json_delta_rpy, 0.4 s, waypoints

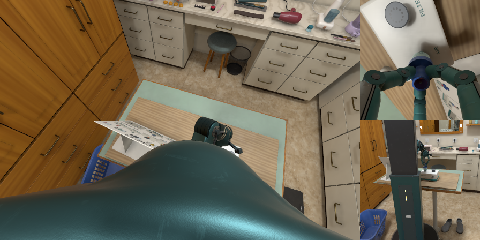R 347 -109 185, 1 0 -100, -41 91 -1, 18, tips 0 -16 151, 16 9 151, -16 9 151. Base. Head 9 63. Camera 89 11 894, 45 7 -89, 15 -99 0

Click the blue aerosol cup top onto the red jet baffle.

{"arm": {"position": {"x": 0.2, "y": 0.1, "z": 6.3}, "rotation": {"roll": 0.2, "pitch": 0.5, "yaw": -0.1}, "grip": 0.02, "thumb": {"thumb_x": 0.0, "thumb_y": 23.7, "thumb_z": -13.8}, "index": {"index_x": -29.8, "index_y": -16.9, "index_z": -20.7}, "middle": {"middle_x": 30.1, "middle_y": -17.0, "middle_z": -21.1}}, "base": {"forward": 0.1, "left": 0.0, "turn_left": 0.0}}
